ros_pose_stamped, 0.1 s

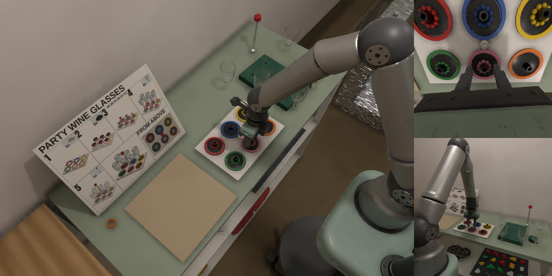R 486 35 47, 0 0 -100, 8 -100 0, 42. Camera 232 568 976, 35 -40 -85, -76 -65 -1
pose: {position: {x: 0.4865, y: 0.0355, z: 0.0467}, orientation: {x: -0.999, y: -0.038, z: -0.001, w: 0.001}}
gripper: {position: 0.0425}

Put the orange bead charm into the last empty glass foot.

pose: {position: {x: 0.4962, y: 0.0651, z: 0.0735}, orientation: {x: -0.999, y: -0.049, z: -0.015, w: 0.001}}
gripper: {position: 0.0457}
